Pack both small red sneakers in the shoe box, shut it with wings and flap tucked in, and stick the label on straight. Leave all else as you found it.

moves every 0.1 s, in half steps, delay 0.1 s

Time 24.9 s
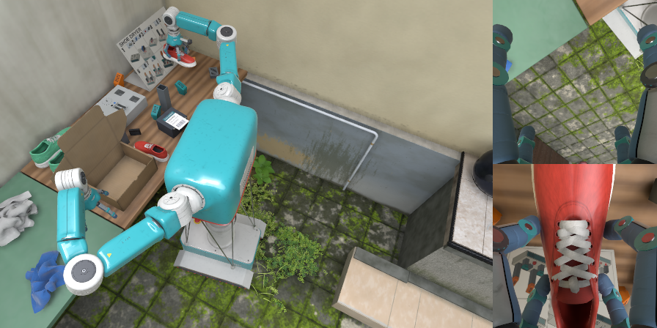C555 R419767604498600500405498468070t500455623i539500623m500538622r461500623e488719577 L374760377499600501528500596126t500573623i573500623m500427623r427500623e400717310

R482498400497532503500i481502495m498479494r522502494
R484496399497532503500i481502495m498479494r522502494
R483496397497532503500i481502495m498479494r522502494
R481498398498532505500i481502495m498479494r522502494
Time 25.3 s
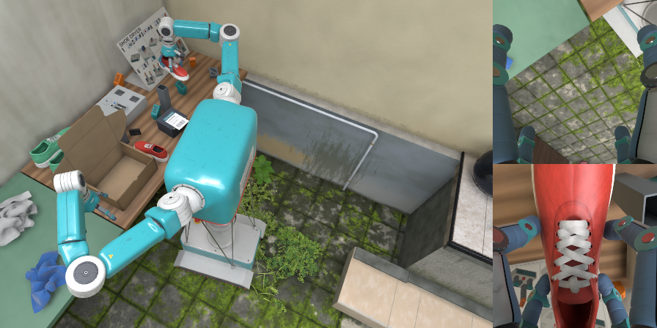C555 R415767582495600500400495492070t500455623i539500623m500538622r461500623e490717577 L374761376499600500528500596126t500573623i573500623m500427623r427500623e401717309

R482498400498532505500i481502495m498479494r522502494
R482496400495532504500i481503495m498479494r522503494
R482496400495532504500i481503495m498479494r522503494
R484498399497532503500i481503495m497479494r522503494e454502497
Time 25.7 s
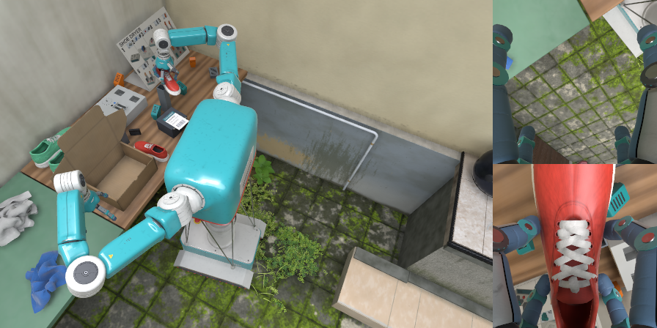C555 R411767557492600500402492519070t500455623i539500623m500538622r461500623e483719577 L374761376499600500528500596126t500573623i573500623m500427623r427500623e401717309

R484496399497532503500i481503495m497479494r522503494
R481496398497532503500i481503495m497479494r522503494
R481498398497532503500i481503495m497479494r522503494
R480498400498532505500i481503495m497479494r522503494
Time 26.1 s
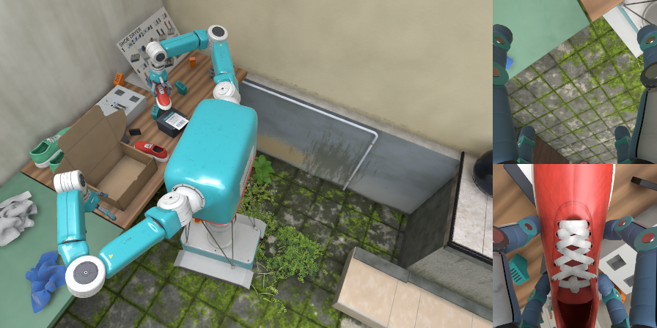C555 R407767537490599500409490539070t500455623i539500623m500538622r461500623e473720576 L374761376499600500528500596126t500573623i573500623m500427623r427500623e401717309

R478500399498532505500i481503495m497479494r522503494 L502496499
R474502401497532503500i481503495m497479494r522503494
R470502402497532503500i481503495m497479494r522503494
R468502403497532503500i481503495m497479494r522503494e408498442
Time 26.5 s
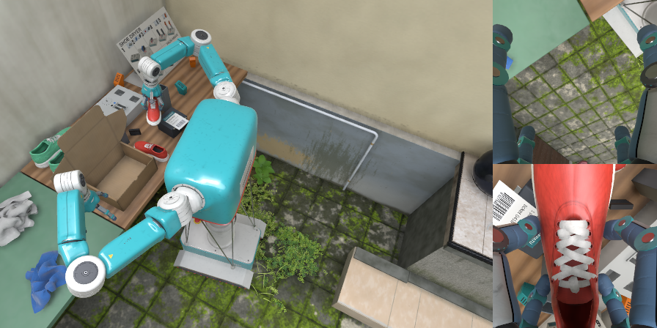C555 R401768512487599503423488562070t500455623i539500623m500538622r461500623e449722567 L374760376499600500528500596126t500573623i573500623m500427623r427500623e401717309

R468502403497532503500i481504495m497479494r522503494e415496437
R468504401498532505500i481504495m497479494r522504494
R468504401498532505500i481504495m497479494r522504494
R466504404497530503500i481504495m497479494r522504494
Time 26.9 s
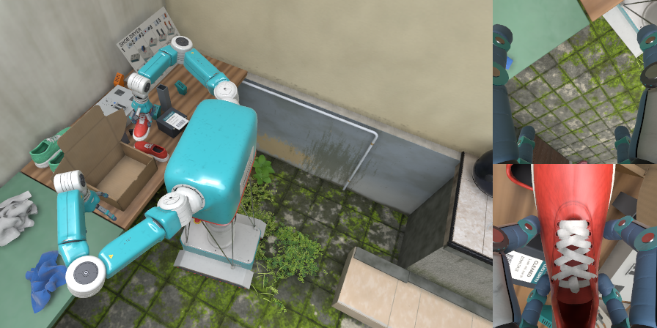C555 R393769490485599505440487579070t500455623i539500623m500538622r461500623e430722550 L374760376499600500528500596126t500573623i573500623m500427623r427500623e401717309

R463508407497530503500i481504495m497479494r522504494
R460512408498528505500i481504495m497479494r522504494
R451518414498522505500i482504495m497478494r522504494
R443526421499516503500t500514497i482504495m496478494r522504494
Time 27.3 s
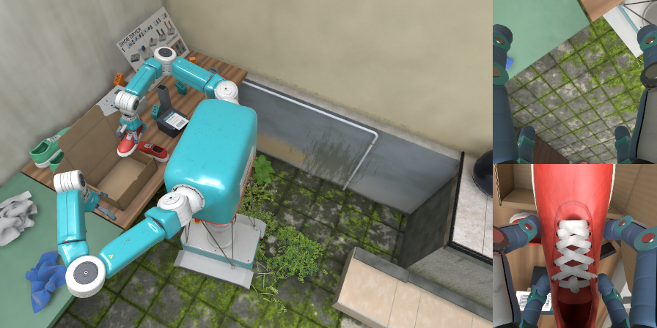C555 R384772470484598508459486590070t500455623i539500623m500538622r461500623e418723531 L374760376499600500528500596126t500573623i573500623m500427623r427500623e401717309

R439530427498512501500i482504495m496478494r522504494
R439532432498510501500i482504495m496478494r522504494
R451524446499508503500t500514498i482504496m496478494r523504494
R468516463499506503500i482504496m496478494r523504494
